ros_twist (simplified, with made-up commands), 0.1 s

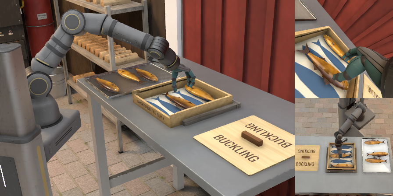R 284 -501 945, 3 -3 -100, 76 -65 4, 56, tips 13 5 104, 18 73 105, 4 73 105. Base. Camera -1083 -807 1525, 87 29 -41, 29 -96 -5

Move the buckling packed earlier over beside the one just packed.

twist: {linear: {x: -0.002, y: 0.003, z: -0.021}, angular: {x: 0.00, y: 0.04, z: -0.02}}
gripper: {position: 0.056}
thumb: {thumb_x: 0.000, thumb_y: 0.000, thumb_z: 0.000}
index: {index_x: 0.000, index_y: 0.000, index_z: 0.000}
middle: {middle_x: 0.000, middle_y: 0.000, middle_z: 0.000}
cmd_vel: {linear: {x: 0.000, y: 0.000}, angular: {z: 0.00}}
